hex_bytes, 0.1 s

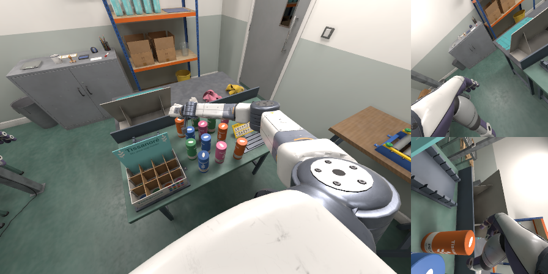R -168 565 646, 0 81 59, -97 -14 19, 50, tips 15 2 124, 15 91 125, 6 44 74, -10 40 66, -21 39 60. L -688 388 272, 0 100 0, 53 0 -85, 96, tips 15 12 123, 21 -106 124, 4 -106 125, -13 -107 122, -28 -104 102. Base. Camera 738, 0 76 65, 100 0 0

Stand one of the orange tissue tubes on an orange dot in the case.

8457EC86180080080079C800800800800800800800800800800800800800800800800800800800800800000800800800800800800800800800800800800800800800800800800
